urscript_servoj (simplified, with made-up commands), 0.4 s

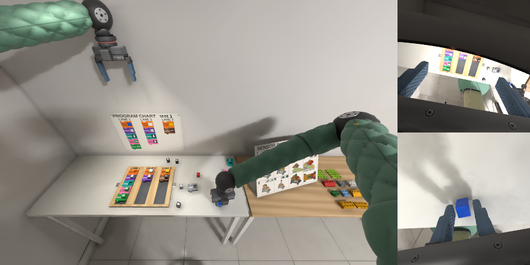R joints 85 37 -128 131 -123 63 -87, 459 -113 27, 0 0 -100, 17 -98 0, 30. L joints 121 55 -104 100 109 -98 44, 756 351 575, 0 0 -100, 0 -100 0, 110. Torso joints 751. Camera 149 2 761, 77 0 -63, 0 -100 0
right: servoj([1.4880, 0.6545, -2.2295, 2.2834, -2.1412, 1.1027, -1.5227])
right: rq_move(186)
left: servoj([2.1081, 0.9649, -1.8144, 1.7475, 1.8970, -1.7136, 0.7694])
left: rq_move(0)
set_torso([0.751])

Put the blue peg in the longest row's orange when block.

right: servoj([1.4884, 0.6542, -2.2295, 2.2831, -2.1398, 1.1032, -1.5232])
right: rq_move(255)
